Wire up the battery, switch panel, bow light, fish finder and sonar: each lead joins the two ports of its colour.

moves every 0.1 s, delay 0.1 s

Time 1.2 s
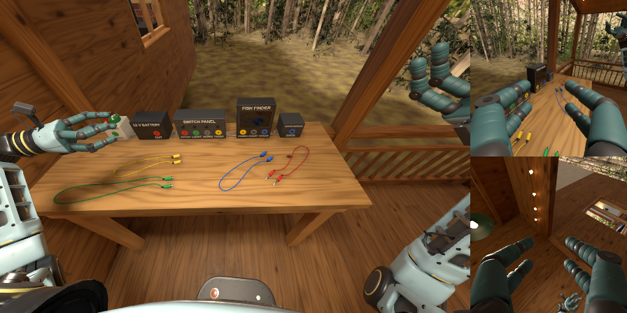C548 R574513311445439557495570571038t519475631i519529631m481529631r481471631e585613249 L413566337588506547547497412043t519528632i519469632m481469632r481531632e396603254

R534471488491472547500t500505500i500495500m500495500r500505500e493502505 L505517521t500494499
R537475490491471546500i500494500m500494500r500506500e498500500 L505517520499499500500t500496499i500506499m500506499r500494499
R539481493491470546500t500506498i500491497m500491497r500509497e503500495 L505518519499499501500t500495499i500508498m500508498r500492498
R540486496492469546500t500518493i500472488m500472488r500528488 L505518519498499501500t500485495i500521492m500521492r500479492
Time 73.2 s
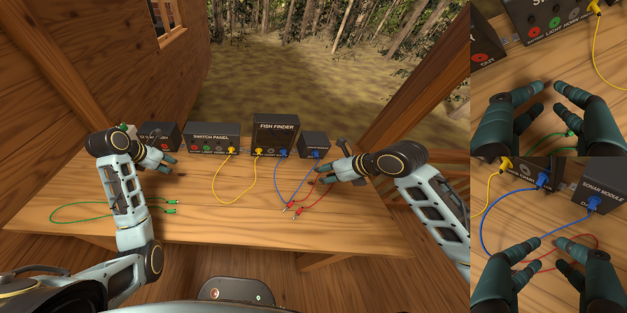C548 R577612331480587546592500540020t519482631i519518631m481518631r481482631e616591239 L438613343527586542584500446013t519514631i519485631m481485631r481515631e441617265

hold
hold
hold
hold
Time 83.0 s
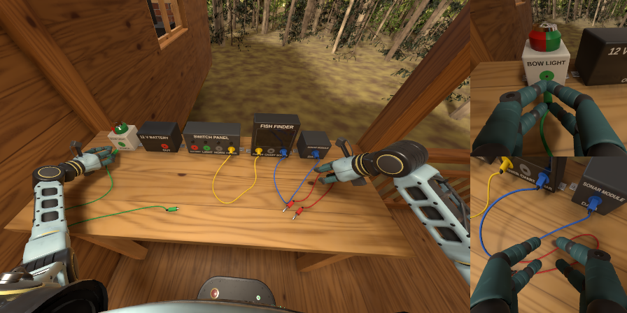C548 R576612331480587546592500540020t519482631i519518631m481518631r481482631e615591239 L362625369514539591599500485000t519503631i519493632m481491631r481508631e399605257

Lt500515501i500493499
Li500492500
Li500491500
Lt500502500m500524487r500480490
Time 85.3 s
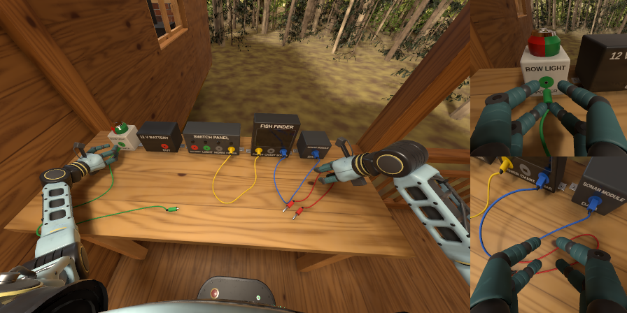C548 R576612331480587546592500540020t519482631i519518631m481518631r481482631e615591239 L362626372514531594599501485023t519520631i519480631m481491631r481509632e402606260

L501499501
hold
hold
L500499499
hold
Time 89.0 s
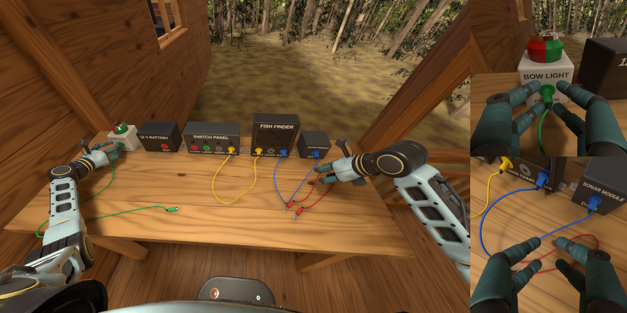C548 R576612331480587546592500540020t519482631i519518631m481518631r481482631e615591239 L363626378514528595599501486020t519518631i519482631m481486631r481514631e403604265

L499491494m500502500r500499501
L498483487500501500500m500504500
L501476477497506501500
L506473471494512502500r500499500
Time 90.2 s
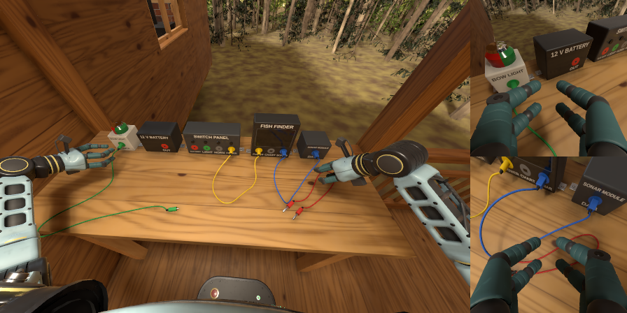C548 R576612331480587546592500540020t519482631i519518631m481518631r481482631e615591239 L374612356544546577586503450020t519518631i519482631m481482631r481518631e392600251

L551497455497524502500
L553499455498523501500
L554502456499523499500
L554504456500523498500
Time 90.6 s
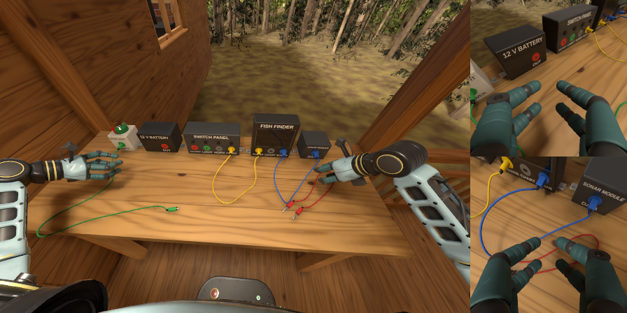C548 R576612331480587546592500540020t519482631i519518631m481518631r481482631e615591239 L392611340561553559568503427020t519518631i519482631m481482631r481518631e392602242

L555506457501523497500
L555508458501523495500
L554511460501523493500
L551514462502523492500
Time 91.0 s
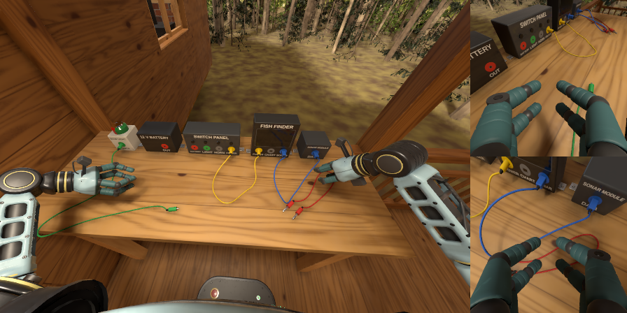C548 R576612331480587546592500540020t519482631i519518631m481518631r481482631e615591240 L411613325575551542547502412020t519518631i519482631m481482631r481518631e397606234

L546516467502522492500
L539518472501521492500
L531520479500517493500
L522522485500512494500
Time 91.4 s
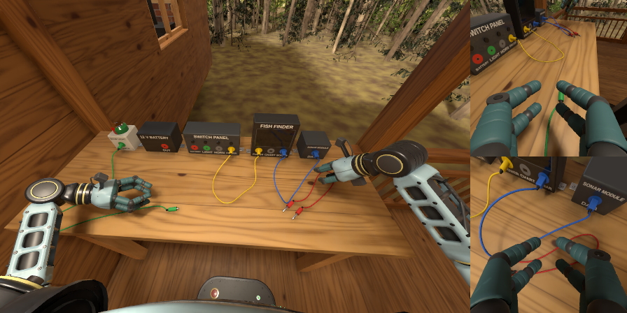C548 R576612331480587546592500540020t519482631i519518631m481518631r481482631e614591240 L425617315586545525527501404020t519518631i519482631m481482631r481518631e402609230

L513516491500507497500
L506509495
hold
hold
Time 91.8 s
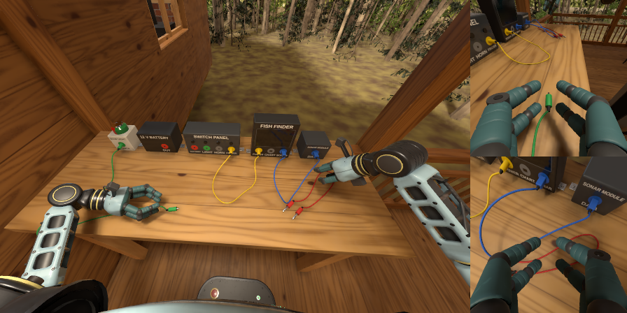C548 R576612331480587546592500540020t519482631i519518631m481518631r481482631e614591240 L432624310591539513514500401020t519518631i519482631m481482631r481518631e403610229

hold
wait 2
L503505500
L507510500
L511517501
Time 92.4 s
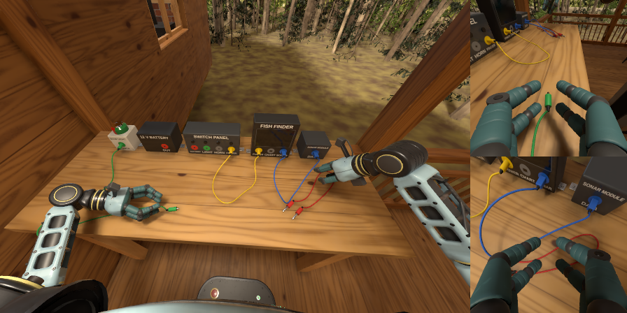C548 R576612331480587546592500540020t519482631i519518631m481518631r481482631e614591240 L433624310591540512513500401020t519518631i519482631m481482631r481518631e404610229

L512520501
L510520500
L507518500
L504515500
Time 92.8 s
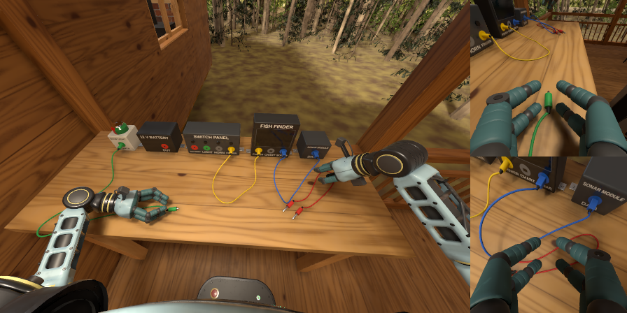C548 R576612331480587546592500540020t519482631i519518631m481518631r481482631e614591240 L436631310591539512513500401020t519518631i519482631m481482631r481518631e406611229

L502511500
L501506499
hold
L501502499500500500500
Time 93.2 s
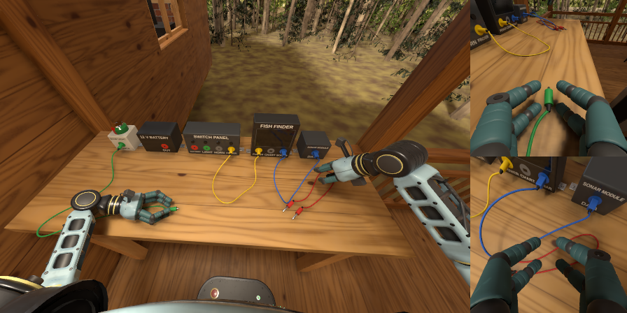C548 R576612331480587546592500540020t519482631i519518631m481518631r481482631e614591240 L438635310591539512513500401020t519518631i519482631m481482631r481518631e407612229

hold
Lm500501500
hold
Lt500494500i500505500m500504500r500495500
hold
Lt500494500i500505500m500505500
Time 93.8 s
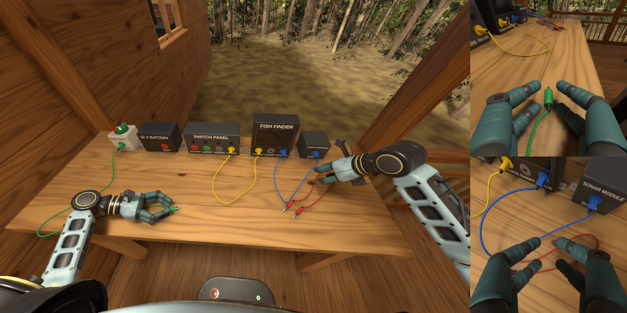C548 R576612332480587546592500540020t519482631i519518631m481518631r481482631e614591240 L438635311591539512513500401020t519518631i519482631m481482631r481518631e407612230

Lt500494500i500505500m500505500r500494500
Lt500494500i500505500m500506500r500494500
Lt500494500i500505500m500506500r500493500
Lt500495500i500505500m500506500r500493499
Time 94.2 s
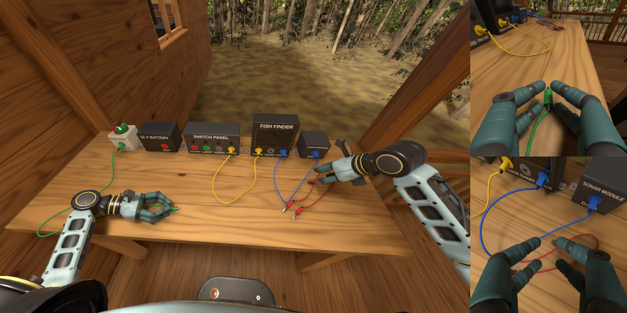C548 R576612332480586546592500540020t519482631i519518631m481518631r481482631e614591240 L438635311591539512513500401004t519509631i519489631m481485632r481516632e407612230

Li500505500m500507500r500492499
L500502500i500505500m500507499r500491499
Lt500497499i500504499m500505498r500495498
Lt500491496i500511495m500512495r500489495
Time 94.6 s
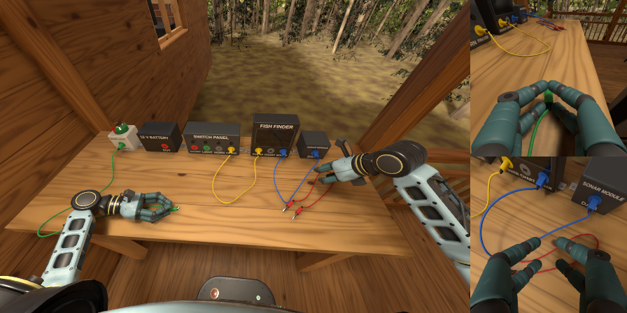C548 R576612332480586546592500540020t519482631i519518631m481518631r481482631e614591240 L437635311591539512513500401000t519506632i519492632m481489632r481512632e407612230

Lt500490496i500512494m500513494r500487494
Li500513493m500513494r500486494
Lt500490495i500514493m500513494r500485493
L500498500t500489495i500515493m500514494r500484493
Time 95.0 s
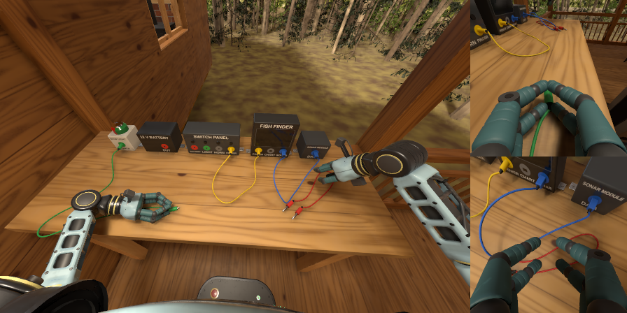C548 R576612332480586546592500540020t519482631i519518631m481518631r481482631e614591240 L438635310591539512513500401000t519504632i519493632m481491631r481511632e407612230

L502491502t500489494i500517492m500515493r500483492
L506482506500497502500t500488494i500518491m500516492r500482491
L512474511500493505500t500487494i500519490m500517492r500481491
L518472515499488508500t500487493i500520489m500518491r500480490
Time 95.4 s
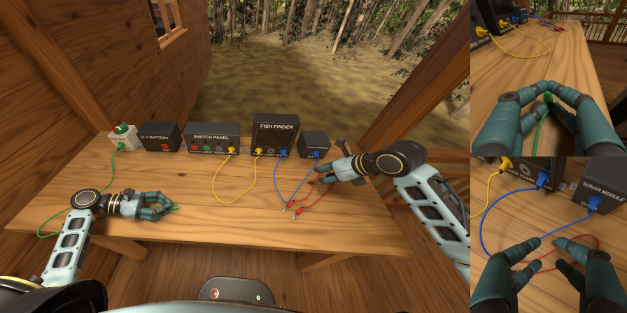C548 R576612331480587546592500540020t519482631i519518631m481518631r481482631e615591240 L439632311591540513514500401000t519503631i519493632m481492631r481511632e407612230

L523473519498484510500t500486492i500522488m500519490r500478489
L526476524497482511500t500485492i500523487m500520489r500477488
L529478528497481510500t500485491i500524486m500522488r500476487
L532479533497480508500t500484491i500525485m500523487r500475486
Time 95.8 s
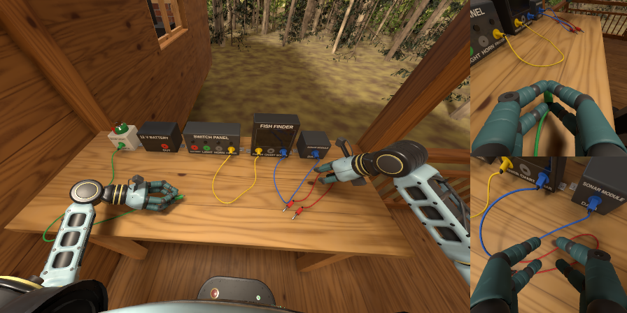C548 R576612331480587546592500540020t519482631i519518631m481518631r481482631e614591240 L445624318583550525530500404000t519503631i519493632m481492631r481510631e407612229

L535480536498479506500t500483490i500526484m500524486r500474485
L537481539499478503500i500527483r500473484
L537483541501478500500t500482490i500528483m500526485r500472484e523512529
L536486541502478498500t500481489i500529482m500527484r500471483e530513527
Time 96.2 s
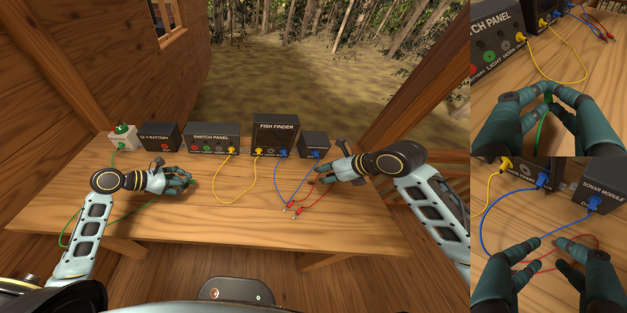C548 R576612331480587546592500540020t519482631i519518631m481518631r481482631e614591240 L456618330570558541551500414000t519503631i519493632m481492631r481510631e409614237

L534490539504478496500t500481489i500530481m500528483r500470482e535513521
R499495495 L531493536506479494500t500480488i500531480m500528482r500469481
R499486488 L528496532508480493500t500479487i500532478m500529481r500468480
R498481480 L524499528509481493500t500479486i500533477m500530479r500467478
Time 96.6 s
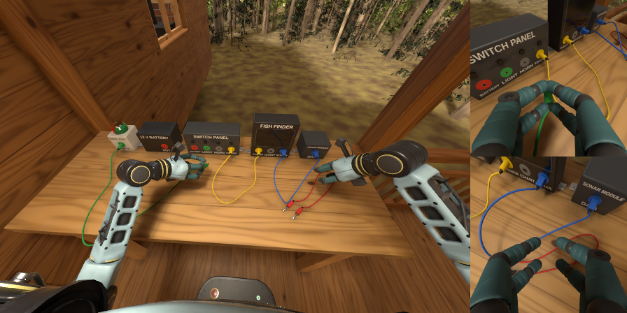C548 R576612331480587546592500540020t519482631i519518631m481518631r481482631e614591239 L467614343560556557569500427000t519503631i519493632m481493630r481510631e419618245

R497482474 L519502524509482494500t500478486i500534476m500531479r500466478
R497491475 L515505521509485495500t500477485i500535475m500532478r500465476
R498503481 L512509519507489496500i500536474m500533477
R498509489 L508510515505493497500t500476484i500536472m500534475r500464474
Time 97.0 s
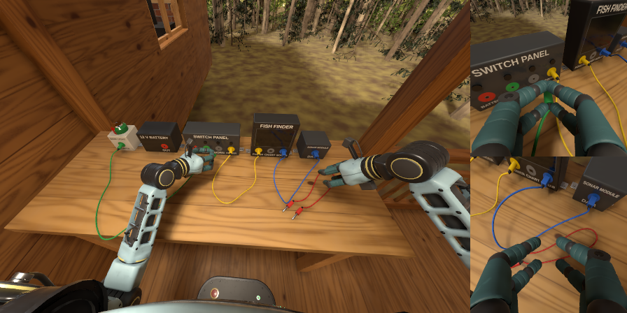C548 R576607325480586546592500540020t519482631i519518631m481518631r481482631e616588235 L474613353550545574583500444000t519502631i519493632m481493630r481510631e432621244

R499508495 L504508509i500537471r500463473
L501504504t500475483i500538470m500535473r500462472
Lt500474482i500539469m500536472r500461471
Lt500474481i500539468m500537471r500461470
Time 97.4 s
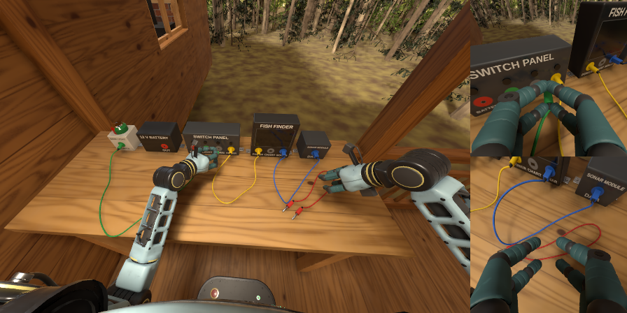C548 R575609321480586546592500540020t519482631i519518631m481518631r481482631e616589231 L477616358545539580587500451000t519502631i519493632m481493630r481510631e436621244

Lt500473481i500540467m500537470r500460469
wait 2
R498499499 L498500499
hold
L498500499
hold
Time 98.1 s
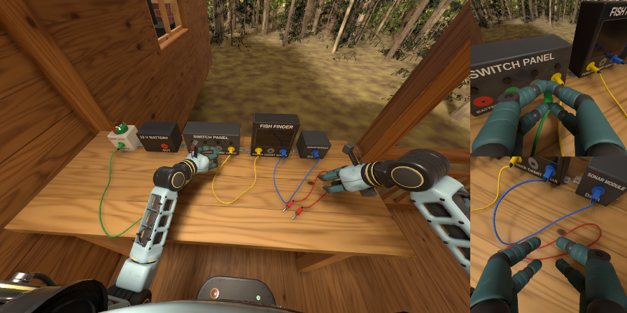C548 R575609321480587546592500540020t519482631i519518631m481518631r481482631e616589231 L477616358545539580587500451000t519502630i519493632m481493630r481510631e436621244

hold
B499497504
B498489516
B497478533
L502499499 B495468548
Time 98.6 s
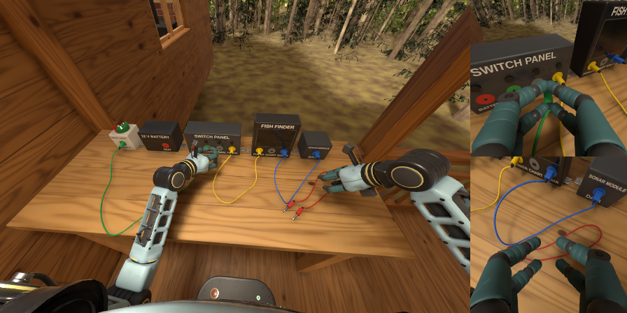C548 R576609321480587546592500540020t519482631i519518631m481518631r481482631e617589231 L477616358545539580587500451000t519502630i519493632m481493630r481510631e437621244

B494461559
B494456565
B494456566
B494459562
